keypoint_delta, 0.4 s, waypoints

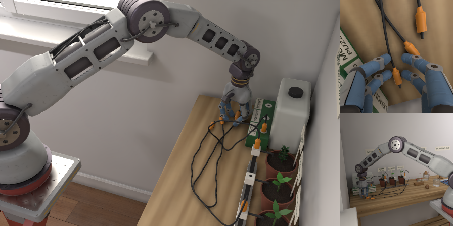R 227 794 942, -1 100 -1, -77 0 64, 19, tips 18 -17 147, 18 17 147, -18 17 146, -18 -17 147. Base. Camera 809, 0 63 77, 100 0 0

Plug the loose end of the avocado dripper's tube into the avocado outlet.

R499500495504501512506501499t500500500i500501500m500502500r500500500 B500500500
